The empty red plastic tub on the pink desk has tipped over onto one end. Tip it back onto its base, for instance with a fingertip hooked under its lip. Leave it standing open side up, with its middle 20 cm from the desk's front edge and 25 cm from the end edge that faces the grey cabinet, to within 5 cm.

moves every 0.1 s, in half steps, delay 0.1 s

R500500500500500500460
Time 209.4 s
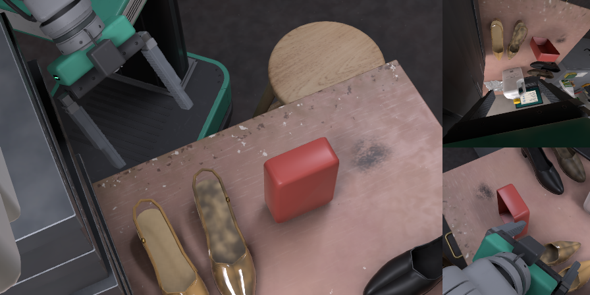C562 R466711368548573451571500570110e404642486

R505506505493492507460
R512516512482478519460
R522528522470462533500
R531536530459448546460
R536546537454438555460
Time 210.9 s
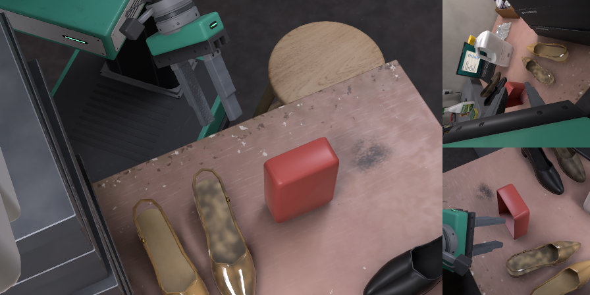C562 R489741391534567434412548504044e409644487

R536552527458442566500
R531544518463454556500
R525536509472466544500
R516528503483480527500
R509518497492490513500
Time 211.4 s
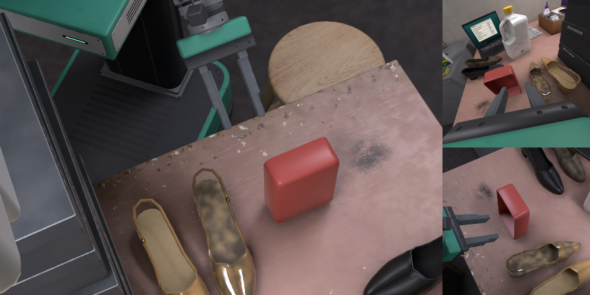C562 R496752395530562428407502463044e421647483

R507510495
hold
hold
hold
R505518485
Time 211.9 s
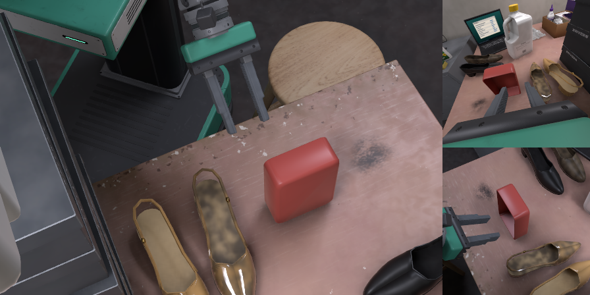C562 R496753394530561427408500462044e423648482

R510536467498500500500
R517552450494500499500
R521554441492500497500
R525554438
R525550438496500497460
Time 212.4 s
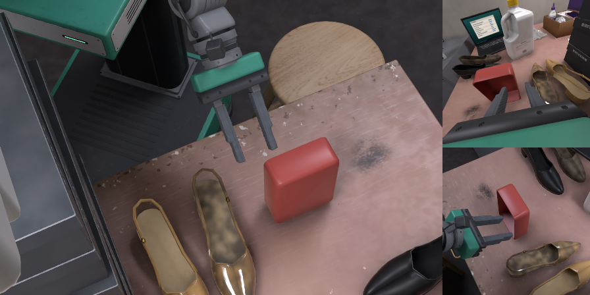C562 R501765383531559425408500462044e435655472

R522540447498500500460
R515530460498500500460
R510516477
hold
R502500500500500500463
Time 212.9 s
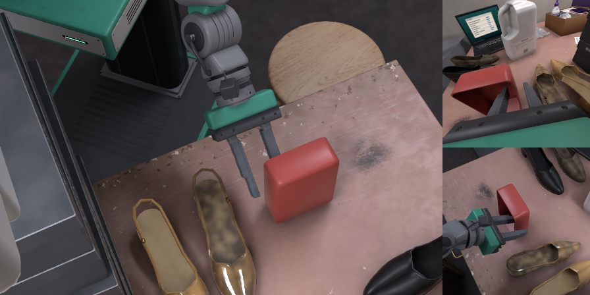C562 R504771374531558424407500462028e441662466

R500498500
hold
hold
hold
hold
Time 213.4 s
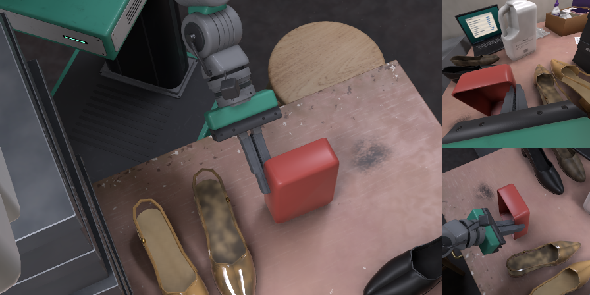C562 R504771374531558424407500462002e441662466

hold
hold
R504498503511500504507
R507496507525500509500
R508496524532500512500
R507498542534498512500
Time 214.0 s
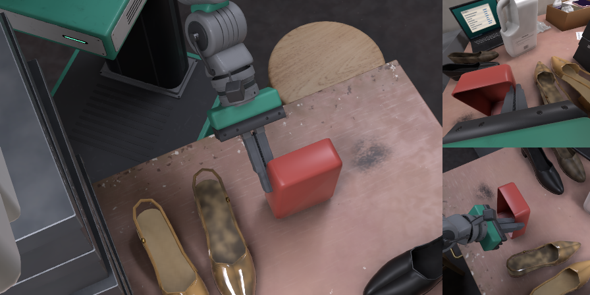C562 R505770376528568432407500462002e439659466

R510498559534498512500
R515500564532500514500
R531506552527500511507
R544514526519500507500
R545528486
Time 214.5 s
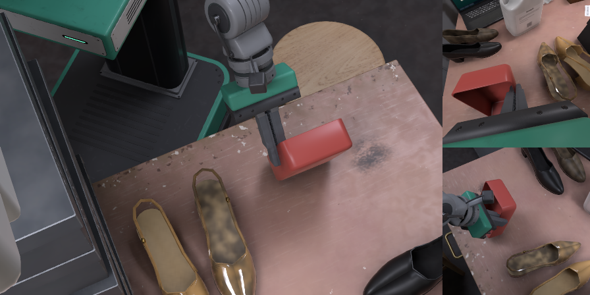C562 R511770388521585451408500462003e439658467

R537544454498500500500
R527562438491500496500
R523572439485500493507
R517568450485500493500
R511556461485500493500
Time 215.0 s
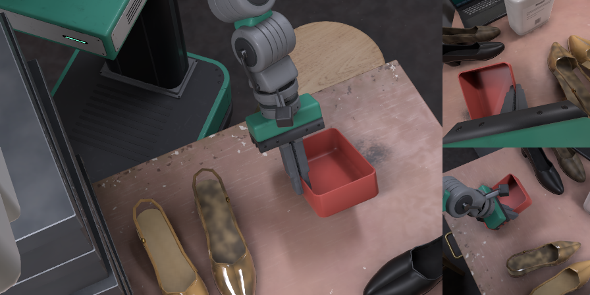C562 R519782376522582447408500462003e449669459

R509548475
R505534483492500497500
R502518490
hold
R500500498
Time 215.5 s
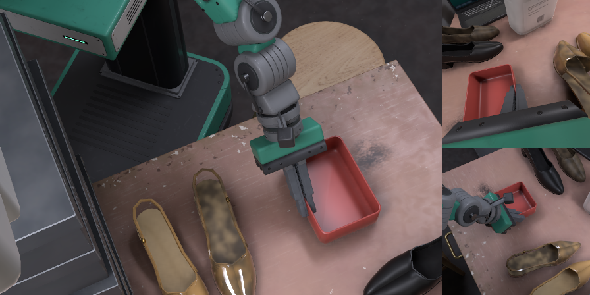C562 R520790372524579443408500462003e452675456

hold
hold
R500500500500500500527
hold
hold
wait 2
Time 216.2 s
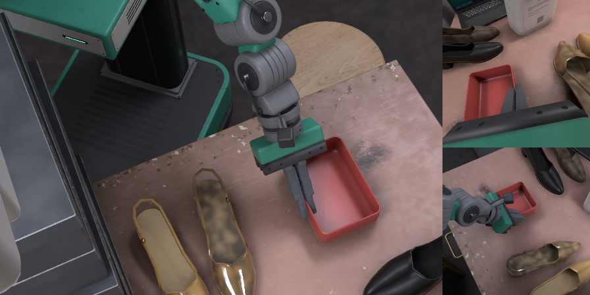C562 R520790372524579443408500462011e452675456

hold
hold
hold
R497490508
R491474519
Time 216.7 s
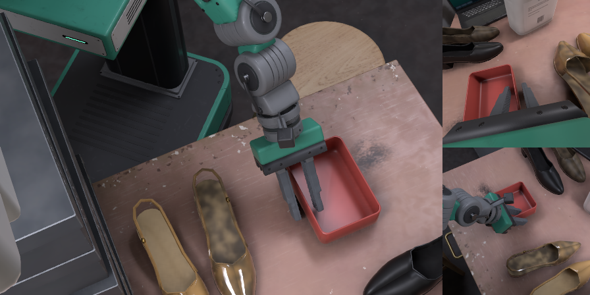C562 R520789372524579443408500462030e452674457

R484452534496500499540
R476434542492500497540
R471420550491500496540
R466414551491502496540
R465414551490502498540
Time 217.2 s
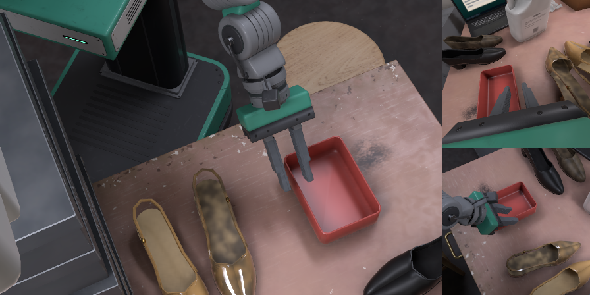C562 R514773382526574438408501462034e443661467

R463420548492502499540
R464428540494500499540
R470440533496500499540
R480462521498500500540
R492482511500502500540
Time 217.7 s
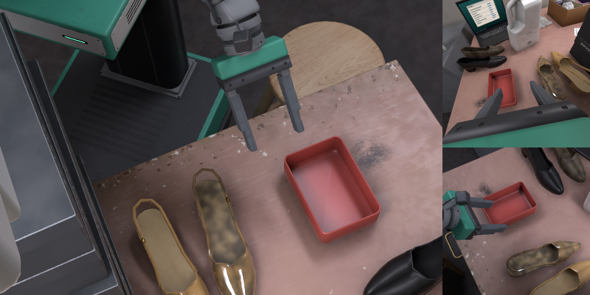C562 R507757392528571435408501462079e430651477

hold
hold
hold
hold
hold
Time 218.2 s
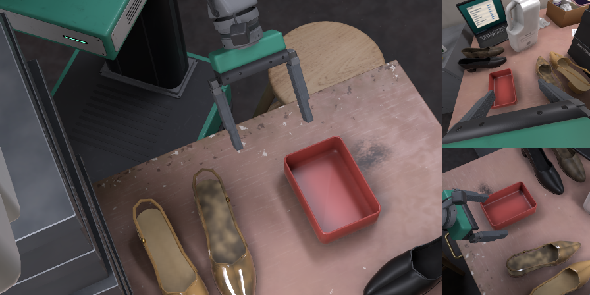C562 R506757392527571435407500462110e430651478

hold
hold
hold
hold
hold
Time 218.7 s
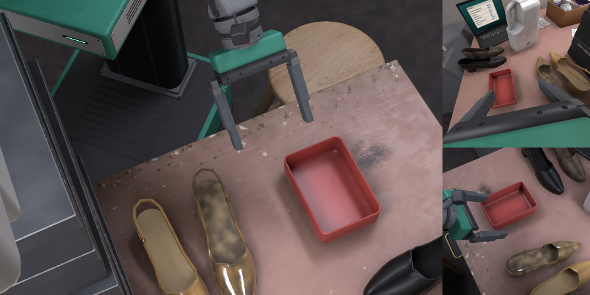C562 R506757392527571435407500462110e430651478

hold
hold
hold
hold
hold
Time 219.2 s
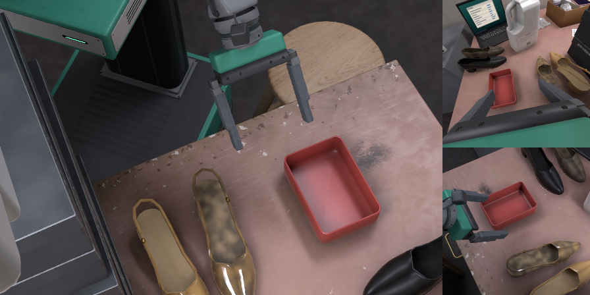C562 R506757392527571435407500462110e430651478

done
